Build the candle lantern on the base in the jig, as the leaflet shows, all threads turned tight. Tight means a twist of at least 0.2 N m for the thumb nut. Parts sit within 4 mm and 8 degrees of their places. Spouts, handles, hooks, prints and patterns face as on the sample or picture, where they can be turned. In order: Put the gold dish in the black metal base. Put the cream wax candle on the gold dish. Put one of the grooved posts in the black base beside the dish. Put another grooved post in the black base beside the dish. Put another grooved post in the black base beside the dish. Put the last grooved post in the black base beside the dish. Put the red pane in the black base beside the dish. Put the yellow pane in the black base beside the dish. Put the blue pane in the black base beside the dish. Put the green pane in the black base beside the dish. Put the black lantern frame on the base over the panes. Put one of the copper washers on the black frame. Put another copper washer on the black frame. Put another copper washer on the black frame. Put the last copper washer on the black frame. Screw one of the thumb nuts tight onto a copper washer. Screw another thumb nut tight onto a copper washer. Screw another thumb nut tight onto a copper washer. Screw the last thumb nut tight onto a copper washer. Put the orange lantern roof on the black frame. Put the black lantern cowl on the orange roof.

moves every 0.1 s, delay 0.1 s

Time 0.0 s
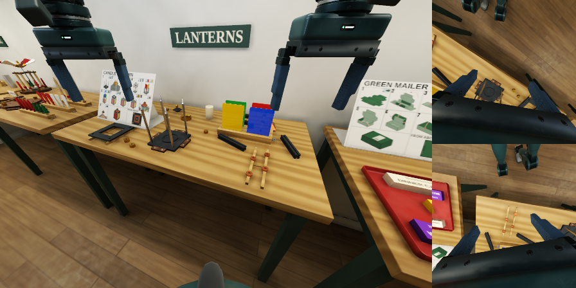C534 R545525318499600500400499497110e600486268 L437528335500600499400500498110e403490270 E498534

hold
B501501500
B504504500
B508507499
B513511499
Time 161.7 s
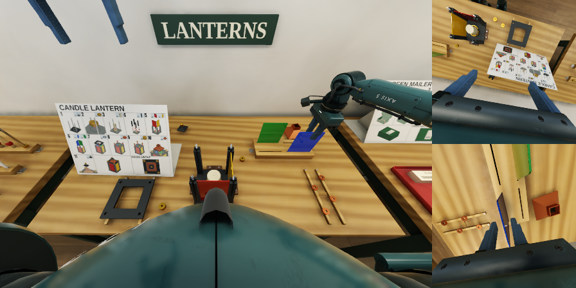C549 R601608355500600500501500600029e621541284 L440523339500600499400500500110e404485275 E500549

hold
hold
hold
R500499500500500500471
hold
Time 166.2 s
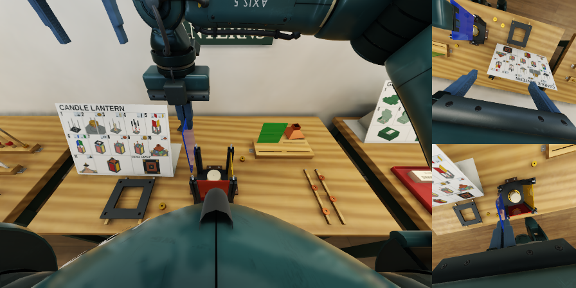C549 R485560318499600500600501499002e560508308 L440523339500600499400500500110e404485275 E500549

R500505500501500500500
R500505500
R500505501
R500505501
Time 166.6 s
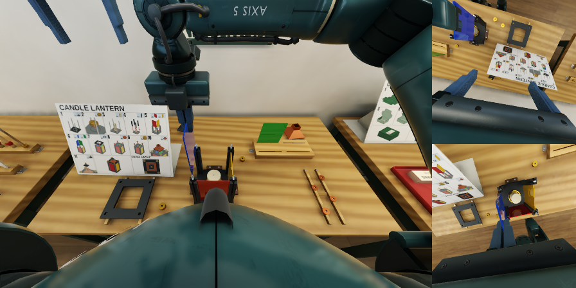C549 R485563318499600501600501499002e560509308 L440523339500600499400500500110e404485275 E500549

R500506501501500500500
R500506500
R500505500
R500505501
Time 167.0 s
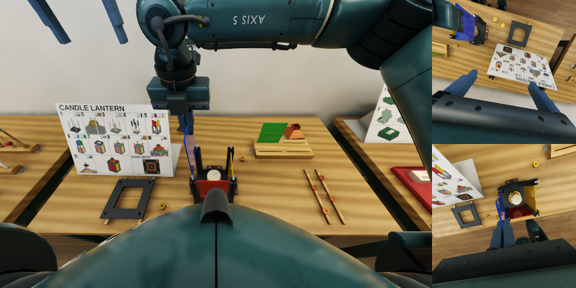C549 R485565318499600501600501499002e560510309 L440523339500600499400500500110e404485275 E500549

R500505501
R500504500
R500504499
R500504500
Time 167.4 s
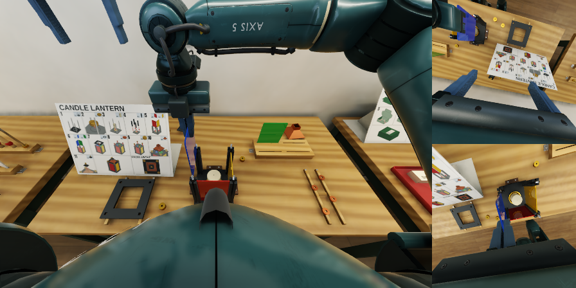C549 R485567318499600501600501499002e560511309 L440523339500600499400500500110e404485275 E500549

R500504500
R500503500
hold
hold
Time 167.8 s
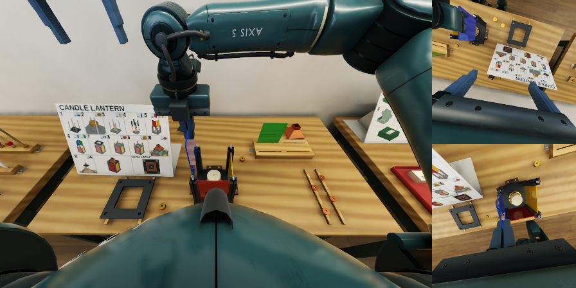C549 R485569318499600501600501499002e560511309 L440523339500600499400500500110e404485275 E500549

R500502500
R500511500
R500522500
R500530500
R499532500
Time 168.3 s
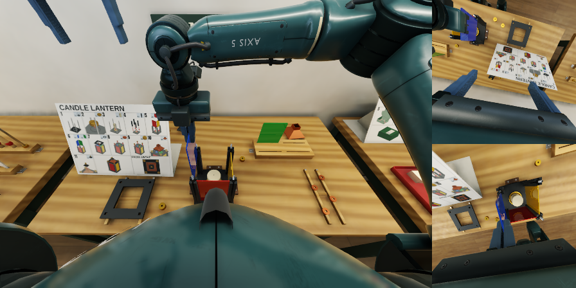C549 R485574318499600501600501499002e560514310 L440523339500600499400500500110e404485275 E500549

R500533500
R500532499
R500532499
R500533500
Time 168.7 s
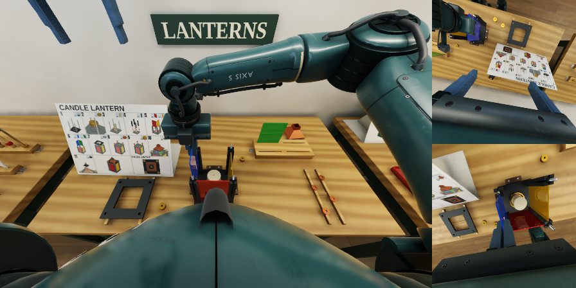C549 R485588318499600501600501499002e559521312 L440523339500600499400500500110e404485275 E500549

R500532500
R500530500
R500524500
R500516500
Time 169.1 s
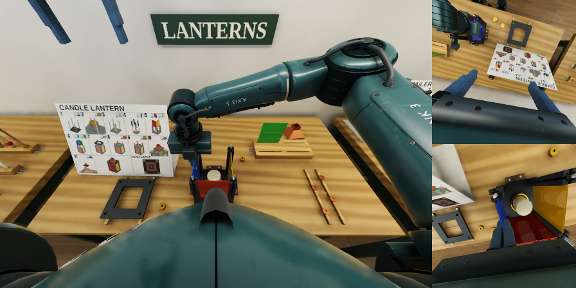C549 R485603318500600502600500499002e558528313 L440523339500600499400500500110e404485275 E500549

R500507500
hold
hold
R500500500500500500524
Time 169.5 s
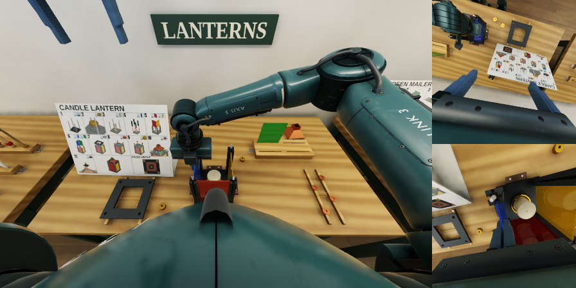C549 R485607318500600502600500499002e557530314 L440523339500600499400500500110e404485275 E500549

hold
hold
hold
hold
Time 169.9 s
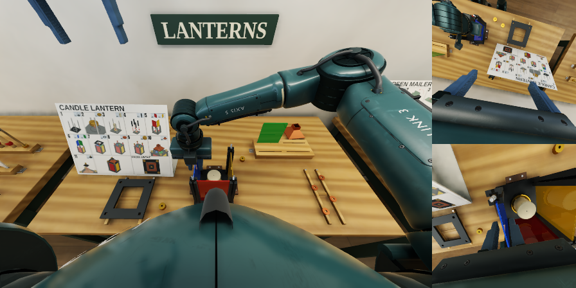C549 R485607318500600502600500499026e557530314 L440523339500600499400500500110e404485275 E500549

hold
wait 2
R500494500
R500486500500499500503
R502475501500498500500
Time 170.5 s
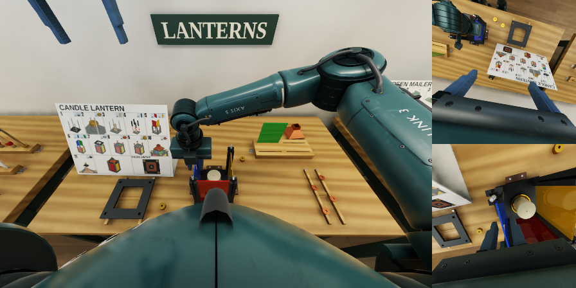C549 R485606318500600502600500499026e557530314 L440523339500600499400500500110e404485275 E500549

R506468504500495500500
R520470513500490500500
R534476522500484500500e534486495
R544484529500478500500
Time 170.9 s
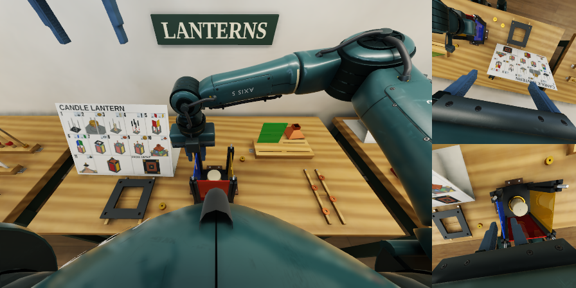C549 R488595319499600502600501506029e563524313 L440523339500600499400500500110e404485275 E500549

R549490532500474500500
R550495532499471500500
R550497533500469499500
R551499533500468499500
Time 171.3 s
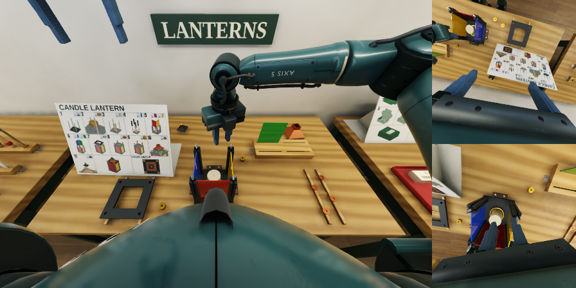C549 R510589334499600501590501544029e581523310 L440523339500600499400500500110e404485275 E500549

R551500533500467499500
R551502533500466500500
R550505532500467500500
R550509532500469499500
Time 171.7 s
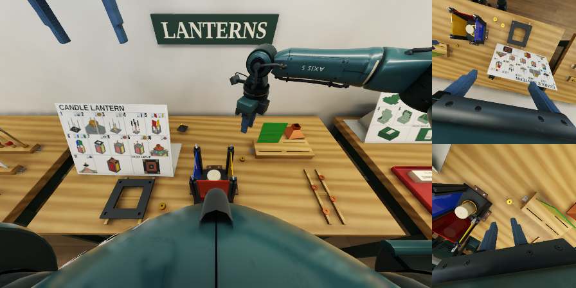C549 R533589348499600500558500581029e594527305 L440523339500600499400500500110e404485275 E500549

R549511532501471499500e512507494
R548513531501474500500e508508497
R546514530500477500500e504508498
R537513524500483499500e499509502
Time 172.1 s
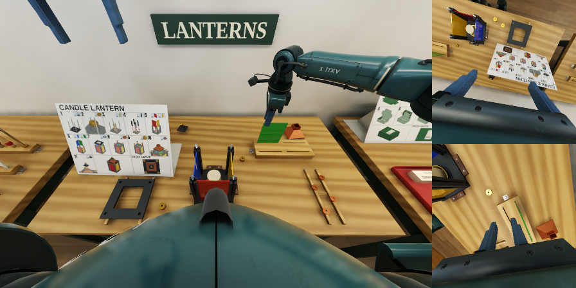C549 R555594362500600500518500598029e600531302 L440523339500600500400500500110e404485275 E500549

R526510517501490499500e499508502
R513505509501495500500e500503500
hold
hold
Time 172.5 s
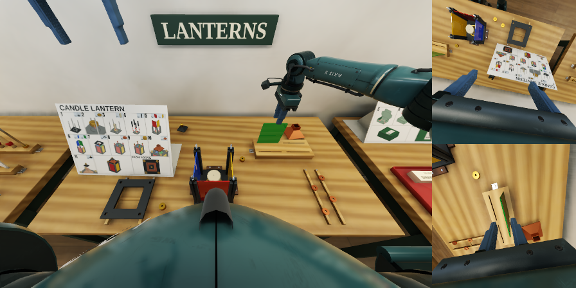C549 R567598369501600500501500600029e600534303 L440524339500600500400500500110e404485275 E500549

hold
R500508501
R500515502
R500520501
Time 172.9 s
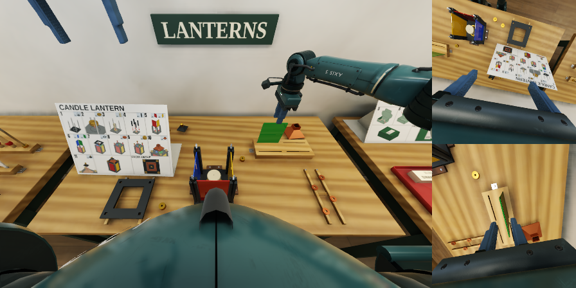C549 R568599370500600500501500600029e600534303 L440523339500600499400500500110e404485275 E500549

R500520501
R500516500
R500511500
R500506500
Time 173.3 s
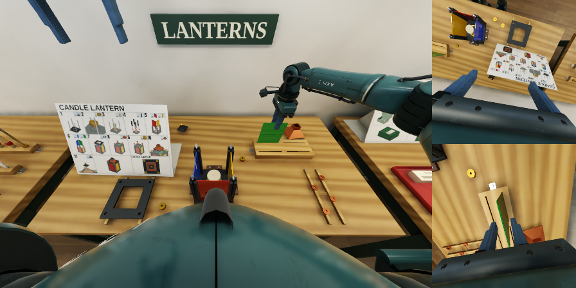C549 R568607370500600500501500600029e599538304 L440523339500600499400500500110e404485275 E500549

R500502500
hold
hold
R500500500500500500471
hold
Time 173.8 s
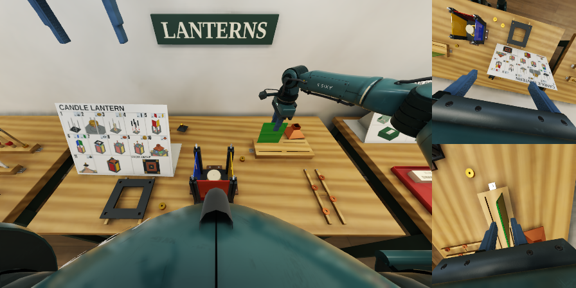C549 R568609370500600500501500600029e599539304 L440523339500600499400500500110e404485275 E500549

hold
hold
hold
hold
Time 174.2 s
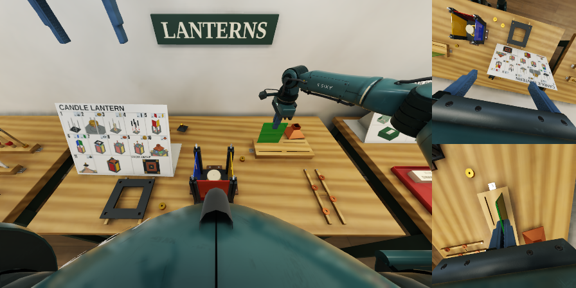C549 R568609370500600501501499600003e599539304 L440523339500600499400500500110e404485275 E500549

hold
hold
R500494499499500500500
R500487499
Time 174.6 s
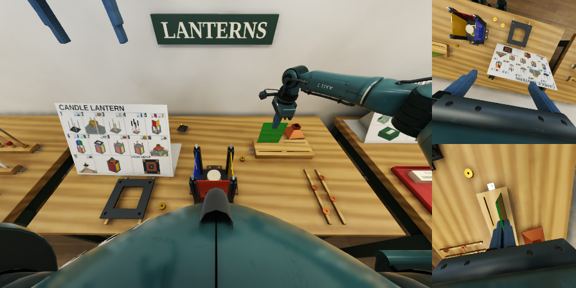C549 R568609370500600501500499600002e599539303 L440523339500600499400500500110e404485275 E500549

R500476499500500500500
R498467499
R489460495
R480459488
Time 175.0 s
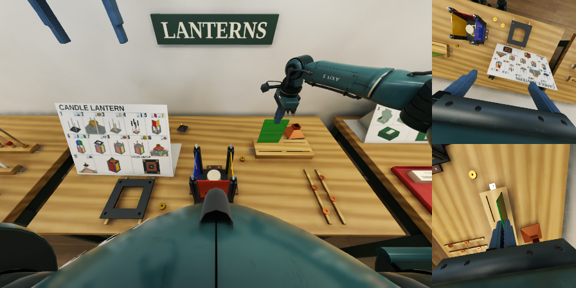C549 R568601370500600501501499600004e600535303 L440523339500600499400500500110e404485275 E500549

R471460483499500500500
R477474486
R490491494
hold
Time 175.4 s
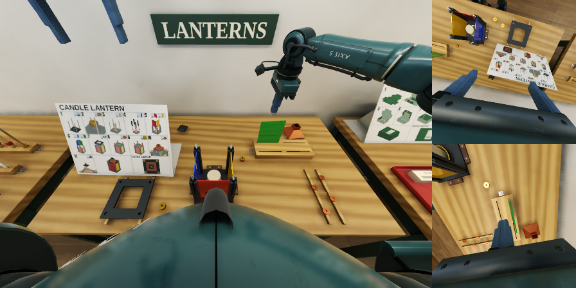C549 R558584365500600501500499600000e599527302 L440523339500600499400500500110e404485275 E500549

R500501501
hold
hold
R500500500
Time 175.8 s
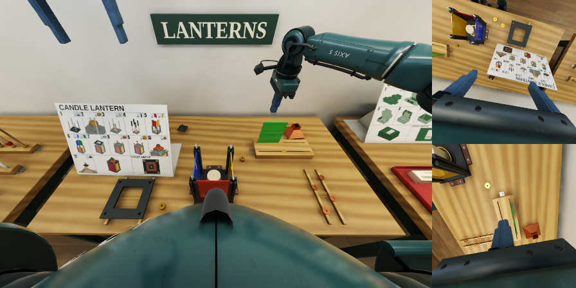C549 R557583365500600501501499600000e599527302 L440523339500600499400500500110e404485275 E500549

R503504502500500500528
R509511505
R515520508
R520527511
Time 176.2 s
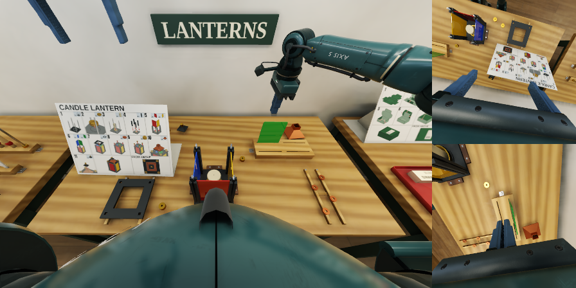C549 R558584365500600501501499600003e599528303 L440523339500600499400500500110e404485275 E500549

R521527511
R517521509
R510513506
R504505502500500499500
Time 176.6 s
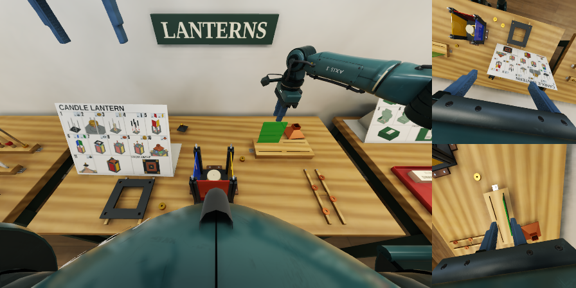C549 R567596370500600500501500600028e600534303 L440523339500600499400500500110e404485275 E500549

hold
hold
R500500500
hold
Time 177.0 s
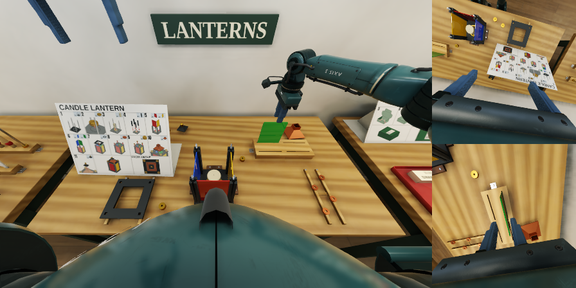C549 R568597370501600500501500600028e599534303 L440523339500600499400500500110e404485275 E500549

R500501500
R500508502
R501515503
R500520502499499500500
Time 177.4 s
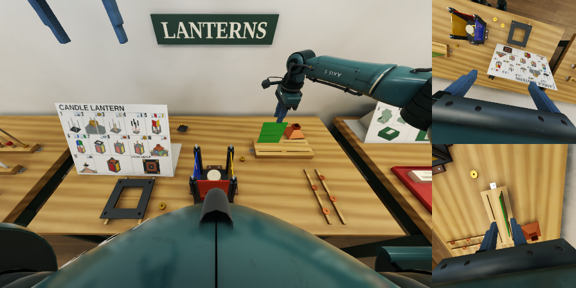C549 R568599371501600500501500600028e599535303 L440523339500600499400500500110e404485275 E500549

R500521500
R500517500
R500512500
R500506500
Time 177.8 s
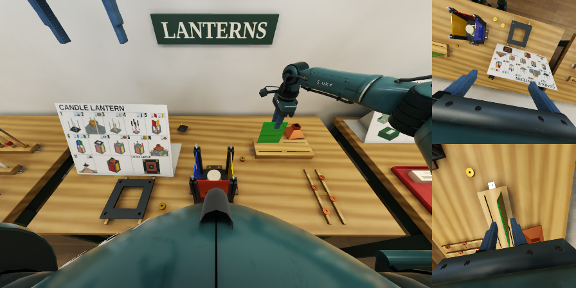C549 R568606371501600499500501600028e598539304 L440523339500600499400500500110e404485275 E500549

R500502500
hold
hold
hold
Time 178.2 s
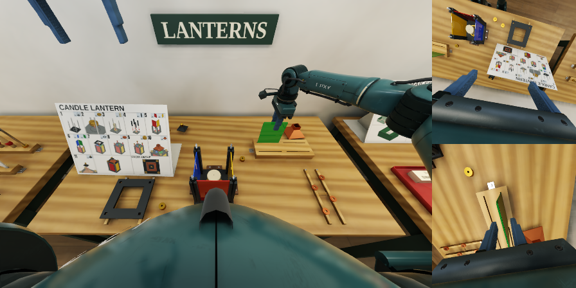C549 R568609371501600500500501600028e598540304 L440523339500600499400500500110e404485275 E500549

R500500500500500501472
hold
hold
hold
hold
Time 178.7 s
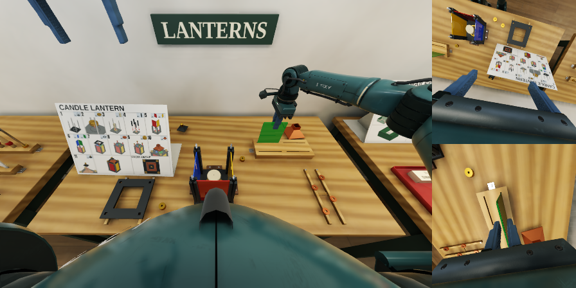C549 R568609371500600500500500600010e598540304 L440523339500600499400500500110e404485275 E500549

hold
hold
hold
R500494500
R500487500500500500500
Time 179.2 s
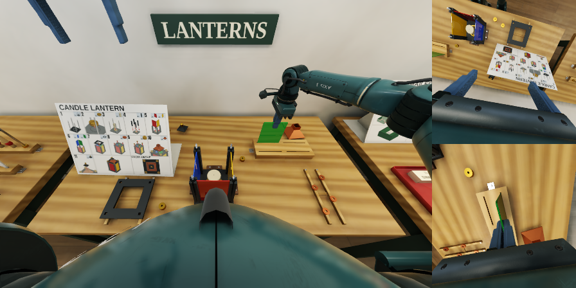C549 R568609371500600500500500600002e598540304 L440523339500600499400500500110e404485275 E500549

R500476500
R498467499
R489460494
R479458488
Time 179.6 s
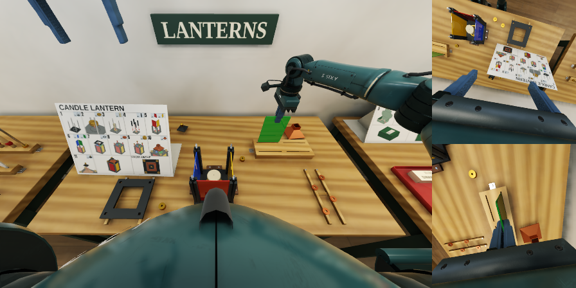C549 R568601371500600500500500600002e599536303 L440523339500600499400500500110e404485275 E500549

R470460483
R464463479e495479500
R461465477e493478500
R460466476
